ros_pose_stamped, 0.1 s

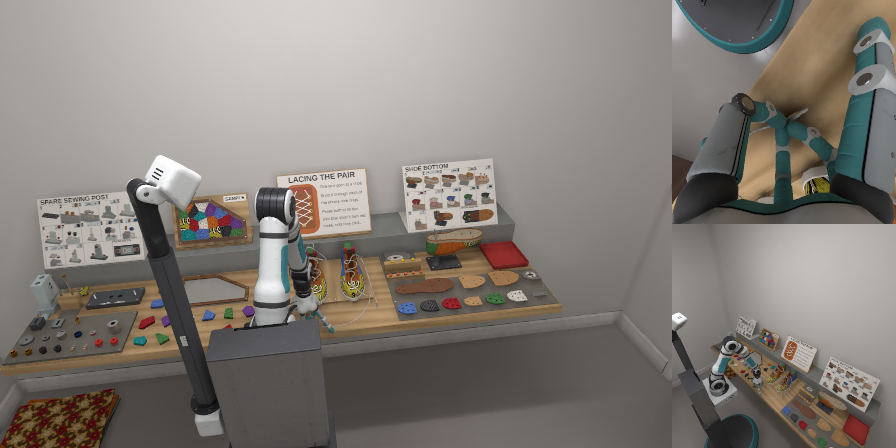R 392 -84 7, -1 0 -100, 97 -25 -1, 1, tips 0 -10 133, 104 -34 137, 7 8 133, -4 3 133, -101 -33 139. Base. Camera -838 -131 1203, 85 -6 -53, -10 -99 -5
pose: {position: {x: 0.3922, y: -0.0844, z: 0.0073}, orientation: {x: -0.792, y: -0.611, z: 0.001, w: 0.004}}
gripper: {position: 0.0011}
thumb: {thumb_x: 0.0000, thumb_y: -0.0100, thumb_z: 0.1326}
index: {index_x: 0.1036, index_y: -0.0336, index_z: 0.1369}
middle: {middle_x: 0.0071, middle_y: 0.0080, middle_z: 0.1327}
ring: {ring_x: -0.0039, ring_y: 0.0028, ring_z: 0.1328}
little: {little_x: -0.1014, little_y: -0.0327, little_z: 0.1390}
base: {forward: 0.0000, left: 0.0000, turn_left: 0.000}

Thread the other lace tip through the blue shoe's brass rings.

pose: {position: {x: 0.3922, y: -0.0848, z: 0.0198}, orientation: {x: -0.792, y: -0.611, z: 0.002, w: 0.004}}
gripper: {position: 0.0000}
thumb: {thumb_x: 0.0000, thumb_y: -0.0061, thumb_z: 0.1299}
index: {index_x: 0.0977, index_y: -0.0316, index_z: 0.1408}
middle: {middle_x: 0.0045, middle_y: 0.0062, middle_z: 0.1308}
ring: {ring_x: -0.0006, ring_y: 0.0008, ring_z: 0.1310}
little: {little_x: -0.0999, little_y: -0.0329, little_z: 0.1396}
base: {forward: 0.0000, left: 0.0001, turn_left: 0.000}
